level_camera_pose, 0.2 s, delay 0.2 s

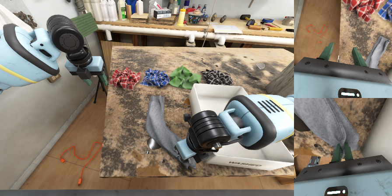R 151 461 130, -1 100 -1, 94 1 35, 11. L -212 301 371, 0 97 25, 100 0 1, 59. Base. Head 0 47. Camera 481, 0 73 68, 100 0 0
R538615282499600499594501535011 L447575343500597525600500501059 B500500500 E500500

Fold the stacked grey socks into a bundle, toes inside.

R538616282500600499594501535003 E500501
